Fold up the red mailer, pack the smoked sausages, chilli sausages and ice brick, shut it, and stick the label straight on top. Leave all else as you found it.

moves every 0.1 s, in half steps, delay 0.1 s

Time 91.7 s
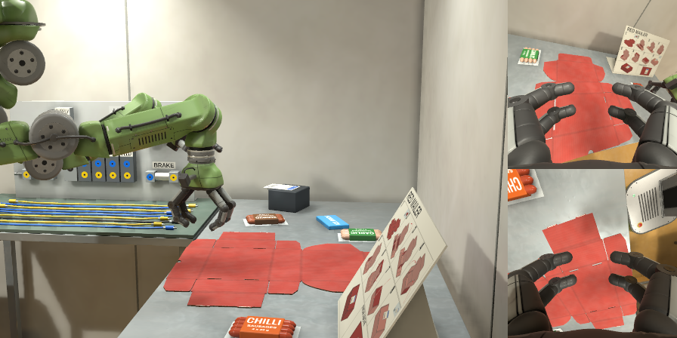C510 R470592589500600500405500532049t518467632i518531631m482531631r482469631e396536566 L473560659581543460470472409049t518533633i518468631m482468631r482532631e358564655

R524494488500464500500t500499501i500500499m500500499r500500499 L529428464482498467500t500500501i500500499m500500499r500500499
R524496488500464500500t500501498i500501500m500501500r500499500 L523428468482496467500t500499498i500499500m500499500r500501500
R522496489500466498500 L521432475483496471500
R513496493500478498500 L511458485488496482500i500499501m500499501r500501501
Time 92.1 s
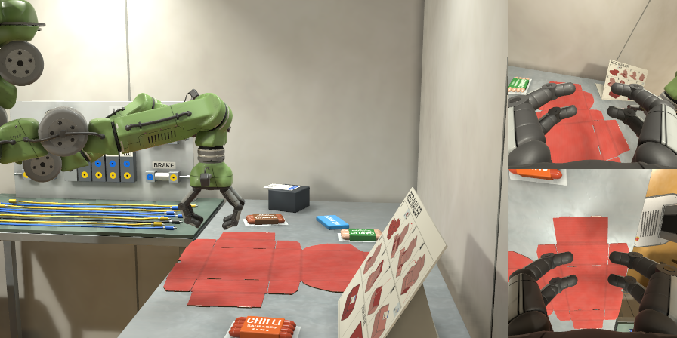C510 R476591587500600500400500504047t518468632i518531630m482531630r482469630e401534566 L480544652589518458465468412046t518532632i518469630m482469630r482531630e358565654

L501484494
hold
hold
hold
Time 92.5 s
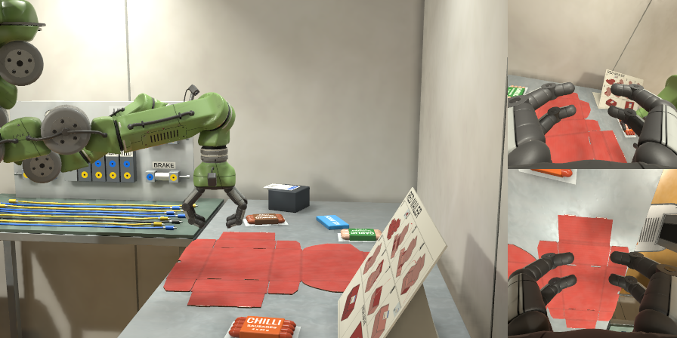C510 R477591587500600500400500497047t518469631i518531631m482531631r482469631e402533566 L481540651590512458464466413046t518531631i518469631m482469631r482531631e358565654

hold
R498498499 L498498499
hold
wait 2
L497498497500500498500
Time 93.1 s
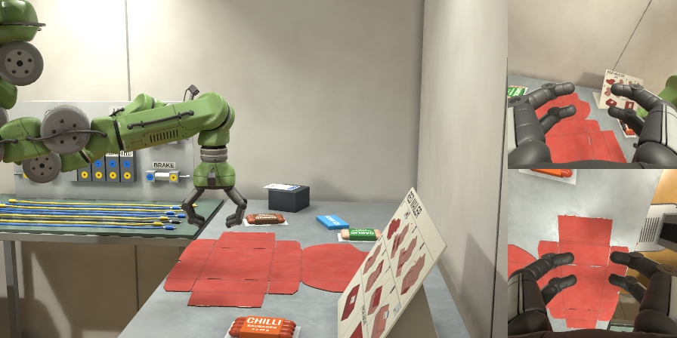C510 R477591586500600500400500498047t518469631i518531631m482531631r482469631e402533566 L481540651590512458464466413046t518531631i518469631m482469631r482531631e358565654

R498498499 L499494496499500496500
L501486494497500495500
L502474489494500491500
L503464485490500486500
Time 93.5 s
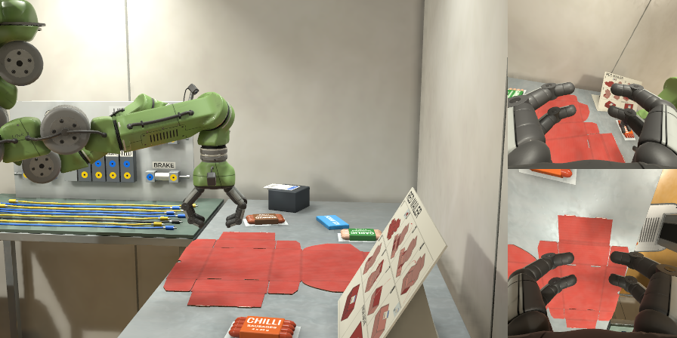C510 R477591586500600500400500498047t518469631i518531631m482531631r482469631e402533566 L481538650591508458463466413046t518531631i518469631m482469631r482531631e358566654

L502454483488500482500
L502446483485498479500
L501440485480496478500
Re504514501 L499434488478494475500e495494495
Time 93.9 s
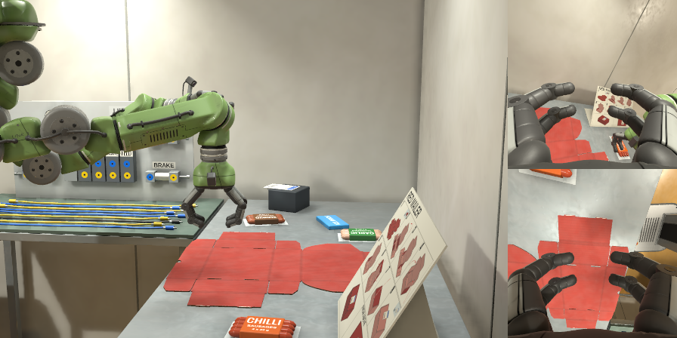C510 R477591586500600500400500498047t518469631i518531631m482531631r482469631e402533566 L482528647591492459459463417046t518531631i518469631m482469631r482531631e358566654

L496430493475492473500
L493430497471490474500
L493428504467488475500e501500494
L491434513465484475500e499496494
